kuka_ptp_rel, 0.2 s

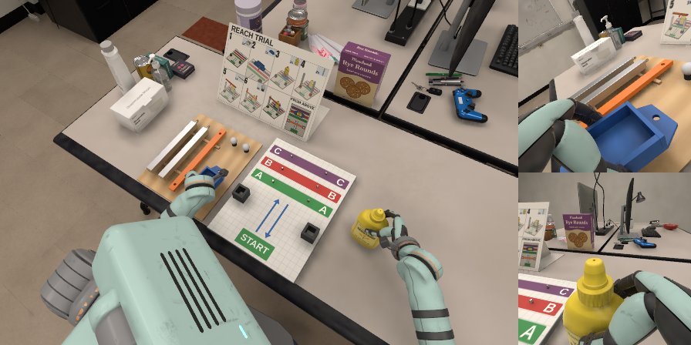R joints 21 46 -18 106 62 -53 73, 535 -205 119, 15 69 -71, 98 -22 0, 45, tips 13 9 105, 17 66 105, 3 66 105. L joints 14 21 -10 118 32 -133 142, 451 318 71, 30 -6 -95, -21 -98 0, 62, tips 13 -3 105, 17 -77 105, 3 -77 105. Torso joints 243. Base. Camera 97 -126 975, 44 28 -85, 46 -89 -6

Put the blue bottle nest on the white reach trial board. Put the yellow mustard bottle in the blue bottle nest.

R: PTP_REL {A1 0.01, A2 0.03, A3 0.03, A4 0.05, A5 0.03, A6 -0.04, A7 0.04}
R: GRIP(29.8)
L: PTP_REL {A1 2.79, A2 1.62, A3 -1.25, A4 1.35, A5 3.71, A6 0.56, A7 -4.71}
L: GRIP(47.0)
